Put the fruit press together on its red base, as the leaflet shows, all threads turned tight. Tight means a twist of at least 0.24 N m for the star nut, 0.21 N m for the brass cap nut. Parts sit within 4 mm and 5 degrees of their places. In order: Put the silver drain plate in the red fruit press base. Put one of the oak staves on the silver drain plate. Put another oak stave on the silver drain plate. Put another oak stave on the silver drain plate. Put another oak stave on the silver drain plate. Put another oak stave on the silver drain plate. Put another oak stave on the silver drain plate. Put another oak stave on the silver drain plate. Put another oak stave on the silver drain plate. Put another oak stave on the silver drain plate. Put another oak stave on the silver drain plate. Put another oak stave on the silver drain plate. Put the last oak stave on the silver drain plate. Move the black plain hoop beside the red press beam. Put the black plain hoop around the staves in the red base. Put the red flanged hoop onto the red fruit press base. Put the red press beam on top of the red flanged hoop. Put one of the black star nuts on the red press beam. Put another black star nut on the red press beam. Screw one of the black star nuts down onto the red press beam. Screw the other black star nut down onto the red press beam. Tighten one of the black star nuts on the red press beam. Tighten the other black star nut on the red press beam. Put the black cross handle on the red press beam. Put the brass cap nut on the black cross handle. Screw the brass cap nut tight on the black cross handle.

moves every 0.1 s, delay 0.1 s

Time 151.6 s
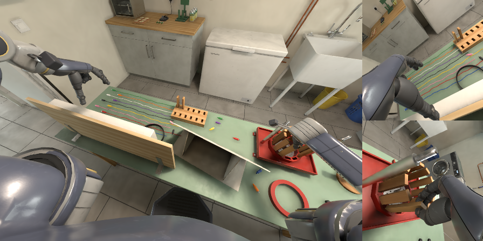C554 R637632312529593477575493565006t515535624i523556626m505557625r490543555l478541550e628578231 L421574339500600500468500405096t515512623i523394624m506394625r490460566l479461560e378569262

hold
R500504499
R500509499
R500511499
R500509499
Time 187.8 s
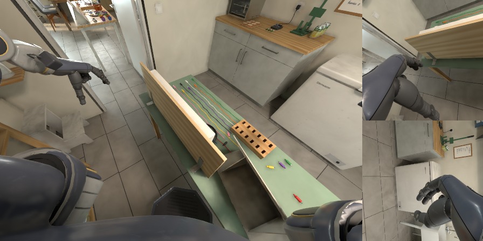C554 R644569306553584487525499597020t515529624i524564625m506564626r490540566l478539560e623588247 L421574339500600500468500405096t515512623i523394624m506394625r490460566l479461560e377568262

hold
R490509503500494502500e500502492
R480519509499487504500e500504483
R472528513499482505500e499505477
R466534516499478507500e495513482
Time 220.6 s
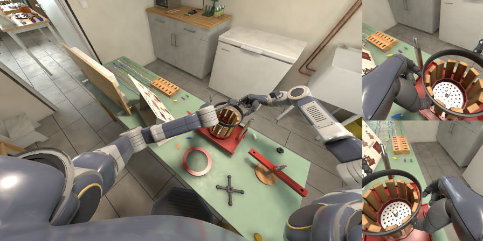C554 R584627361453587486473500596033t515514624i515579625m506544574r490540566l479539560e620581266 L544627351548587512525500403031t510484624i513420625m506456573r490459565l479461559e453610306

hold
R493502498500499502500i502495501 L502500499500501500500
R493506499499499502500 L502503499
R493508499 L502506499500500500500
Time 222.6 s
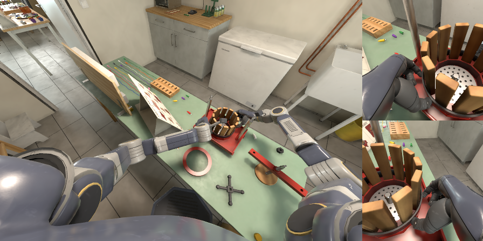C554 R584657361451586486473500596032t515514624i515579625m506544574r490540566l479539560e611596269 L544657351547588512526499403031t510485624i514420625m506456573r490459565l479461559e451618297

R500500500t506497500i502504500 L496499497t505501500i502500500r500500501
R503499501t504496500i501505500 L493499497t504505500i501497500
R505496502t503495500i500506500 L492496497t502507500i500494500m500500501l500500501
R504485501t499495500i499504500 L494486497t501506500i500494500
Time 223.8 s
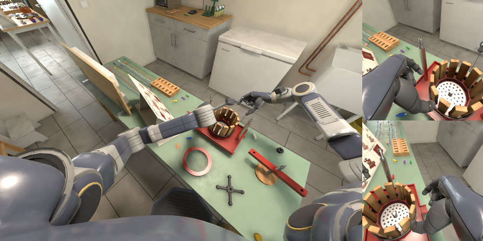C554 R586620362451586486473501596042t515507624i515586625m506544574r490540566l479539560e620579267 L542624350548587512525500403043t515493624i515414625m506456574r490459566l479461560e452611306

R499451499
R498461499e502480504
R498473499e501484504
R499486499e500491504
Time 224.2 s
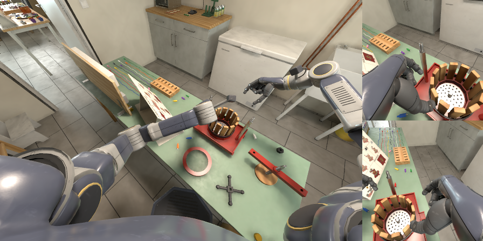C554 R586602362451586486473501596042t515507624i515586625m506544574r490540566l479539560e622569268 L542622350547587512525499403043t515493624i515414625m506456574r490459566l479461560e453609307

hold
R499499499 L499499499
hold
hold
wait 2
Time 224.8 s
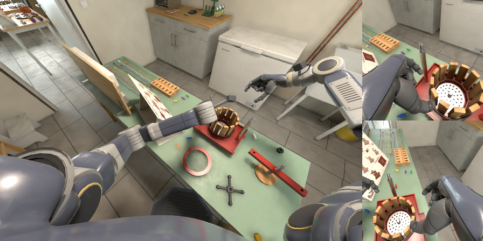C554 R586599362451586486473501596042t515507624i515586625m506544574r490540566l479539560e623567268 L542622350547587512525499403043t515493624i515414625m506456574r490459566l479461560e453609307

L498500499
hold
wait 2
B496499500
L499499499 B484496500
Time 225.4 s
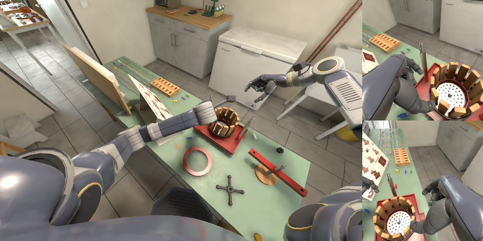C554 R586600362451586486473501596042t515507624i515586625m506544574r490540566l479539560e623567268 L541622350547587512525499403043t515493624i515414625m506456574r490459566l479461560e452609307

L499498497 B469491499
B458488499
B454487499
B458488499
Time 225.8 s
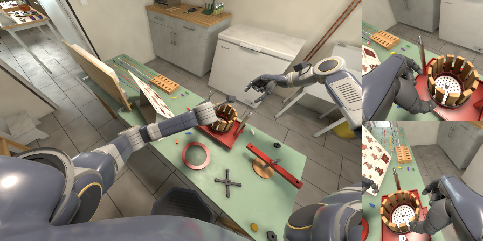C555 R586600361451586485473501596042t515507624i515586625m506544574r490540566l479539560e623567265 L541622348548587512525499403043t515493624i515414625m506456574r490459566l479461560e453609305

B469491499
B485496500
hold
R497502505
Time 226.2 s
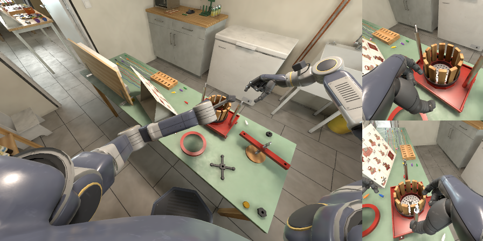C554 R586599363451586486473500596042t515507624i515586625m506544574r490540566l479539560e622567271 L541621351547587513525500403043t515493624i515414625m506456574r490459566l479461560e452610310

hold
hold
hold
hold
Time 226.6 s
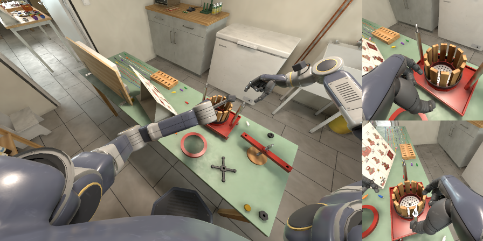C554 R586600362451586485473501596042t515507624i515586625m506544574r490540566l479539560e623567267 L541622350547587512525499403043t515493624i515414625m506456574r490459566l479461560e452609306

hold
hold
hold
R492504486500503500500 L488509496500503500500
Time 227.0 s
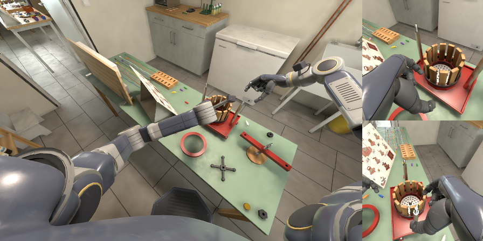C554 R586600362451586486473501596042t515507624i515586625m506544574r490540566l479539560e623567268 L541622350547587512525499403043t515493624i515414625m506456574r490459566l479461560e452609307

R485510471500507500500 L476519491500507500500
R478517461501510499500e512510458 L465528488501510499500
R473523457501510499500e510507455 L459533487501511499500e454526456
R471527461500510500500 L459534488500511500500e461524449
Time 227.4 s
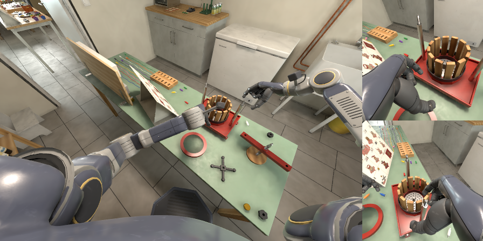C554 R580604352450586490482501598042t515507624i515586625m506544574r490540566l479539560e626570255 L532630347548587508516500401043t515493624i515414625m506456574r490459566l479461560e441617298

R472530468500509500500 L462533489499511500500e473522443
R474532475500508500500 L465531490500510500500e478516445
R475533479500507500500 L467528491501510499500e471502462
R475535482500507500500 L466528491500510500500t500496500i500506500e459488479
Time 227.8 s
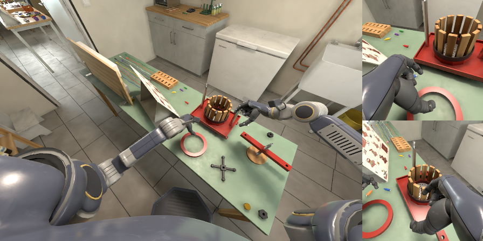C554 R569617338450586498496500600042t515507624i515586625m506544574r490540566l479539560e629572242 L517644342550587500500500400043t515493624i515414625m506456574r490459566l479461560e428626275

R473541485500507500500e494523498 L461533490500510500500t500495500e452479487
R471546488500507500500t500505500i500495500e488541499 L460537489499510500500i500505500e453474490
R470549491500506499500t500506500 L470534492499508500500t500496500e469480495
R471550492500506499500i500495500 L484527496t500495500i500505500l500500499e486490499
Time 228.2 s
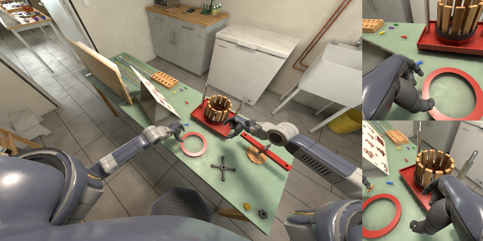C554 R558636332449586503507500600041t515508624i515585625m506544574r490540566l479539560e626583239 L501659337550586493484500401036t515489624i515420625m506456574r490459566l479461560e409619267

R473551492500507499500t500503500i500497500 L495516498t500499500i500501500l501500500e496497501
R475548493500506499500t500509499i500490499m500500498r500500498l500500498 Lt500495500i500506500e499499501
R483540495500504499500t500502500i500497500m500500499r499500500l500500499 Lt500501500i500498500
R492530497t500499500i500502500m500500501r500500501l500500501 L499499499t500501500
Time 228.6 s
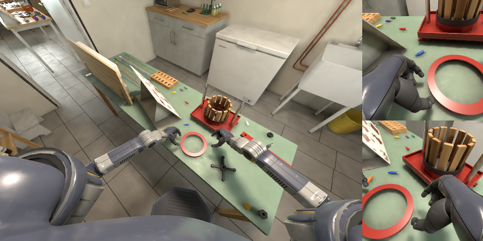C554 R545658329450586507516501599030t515515624i515577625m506544574r490540566l479539559e613606235 L497666336549586491481500402030t515485624i515423625m506456574r490459566l479461560e405616266

R497517498m500500501r500500501l500500501
hold
hold
hold
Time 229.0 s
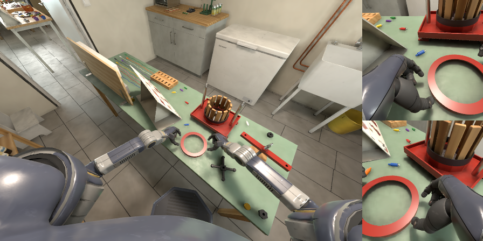C554 R543666329451587508517500599032t515515624i515579625m506544574r490540566l478539560e608611233 L497666337549586491481500402032t515486624i515421625m506456574r490459566l479461560e406616266

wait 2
R501499500 L501500499
R502499500 L502500499500501500500
hold
R500500499
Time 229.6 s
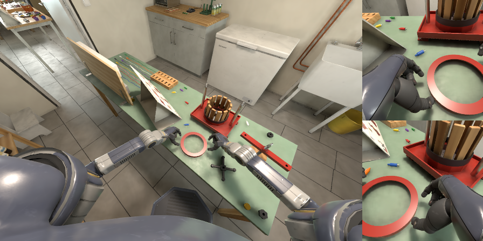C554 R544666329451587508517500599032t515515624i515579625m506544574r490540566l478539560e608611234 L498666336549586490481500402032t515486624i515421625m506456574r490459566l479461560e406616267

hold
hold
R500507497 L500506499
R499514496501500500500 L500514499
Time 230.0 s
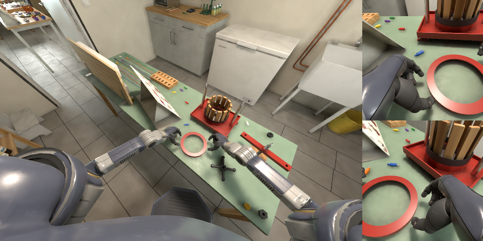C554 R544666329451587508517500599032t515515624i515579625m506544574r490540566l478539560e608611234 L498667337549586490480500402032t515486624i515421625m506456574r490459566l479461560e406616267

R499516497 L500516499
R499514499 L500514499
R496509500 L504508499
R493503501 L508502498
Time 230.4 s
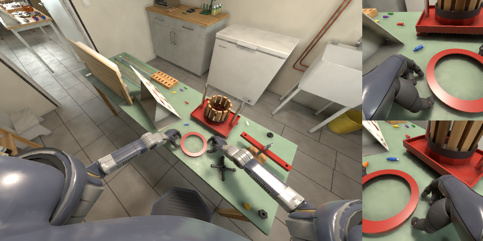C554 R543673328451587509517500599032t515515624i515579625m506544574r490540566l478539560e606613232 L498673336549586490480500402032t515486624i515421625m506456574r490459566l479461560e407617266

R491499501 L509500498
R491499501 L508499498
R492499500 L506499497
Rt502500501 Lt502499500
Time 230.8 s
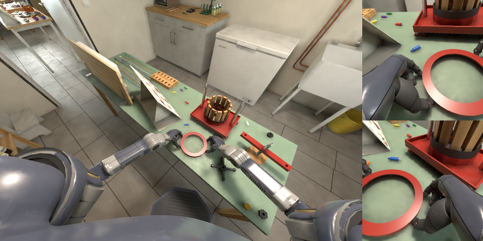C554 R541674329451587509518500598033t513514624i514580625m506544574r490540566l478539560e603615233 L501673336549587490481500402033t513487624i514420625m506456574r490459566l479461560e410619266

L505500497
R494497499t503501501 L505497497t503499500
R494484499t504501501i502499501 L505484497i502501501
R495468500 L505468498t504498501
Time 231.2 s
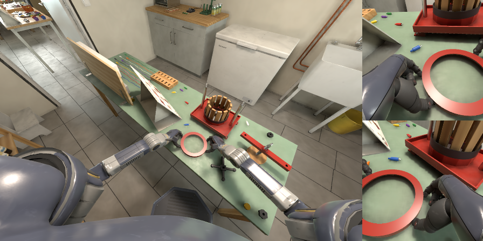C554 R541673329452587509518500598033t513514625i514580625m506544574r490540566l478539560e603616233 L501673336548587490481500402033t513486624i514420625m506456574r490459566l479461560e410619266

R497455502t505501500 L506455499500500499500t505498501
R499450505500498501500 L509450500i503502501
R503450510500496500500t506501499i503498500 L512450504500498499500t506499500
R507452516500495499500t506501500e524474530 L516452509500497499500t506499500i503503500
